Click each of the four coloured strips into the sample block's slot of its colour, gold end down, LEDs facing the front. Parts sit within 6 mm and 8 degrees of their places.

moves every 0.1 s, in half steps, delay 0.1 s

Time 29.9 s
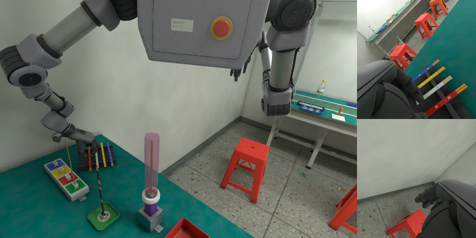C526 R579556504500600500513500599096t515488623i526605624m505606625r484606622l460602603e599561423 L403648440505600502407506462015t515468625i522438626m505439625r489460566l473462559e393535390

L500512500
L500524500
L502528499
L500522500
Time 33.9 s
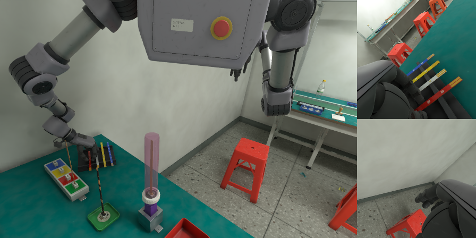C526 R579556504500600500513500599096t515488623i526605624m505606625r484606622l460602603e599561423 L404654440505600502407506463008t515465625i521441626m505442625r489460566l473462559e398542391

Lt500499500i500502500
Lt501494498i500504499m500502499
Lt501490496i500505498m500503498r500500497l500500498
Lt501487495i500506497m500504497
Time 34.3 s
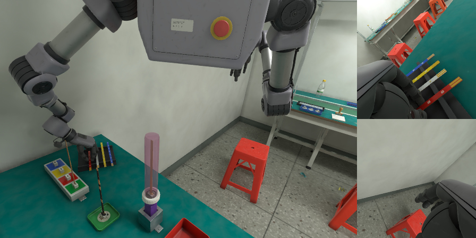C526 R579556504500600500513500599096t515488623i526605624m505606625r484606622l460602603e599561423 L404654440505600502407506463005t515464625i521443626m505443626r489460565l473462559e398542391

Li499507497m500505497r500500497l500500497
Lt501489497r500500497
Ll500500498
Lm500502500r500500497l500500498
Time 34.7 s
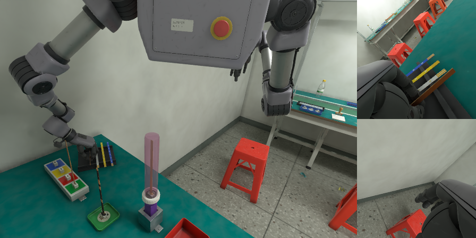C526 R579556504500600500513500599096t515488623i526605624m505606625r484606622l460602603e599561423 L404654440505600502407506463000t515456623i521447624m505447623r489460561l473462556e398542391

Lt500505502i500498501m500498502r500500505l500500504
L500500500499500498500t500501502i500502501m500501502
L499498498503500491500m500503501
L497498499507500483500t501497499i500502499m500502499r500500501l500500501
